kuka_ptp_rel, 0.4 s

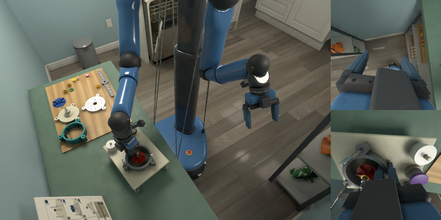R joints -30 33 61 0 -93 35, 555 54 97, 0 0 -100, -10 -99 0, 17. L joints 58 -9 145 0 -109 -18, 254 497 267, 24 40 -88, 66 -73 -15, 94. Torso joints 839. Base. Camera 838 447 930, -52 -35 -78, -52 86 -4

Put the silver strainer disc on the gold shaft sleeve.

R: PTP_REL {A1 0.04, A2 -0.27, A3 3.47, A4 0.00, A5 -3.19, A6 -0.04}
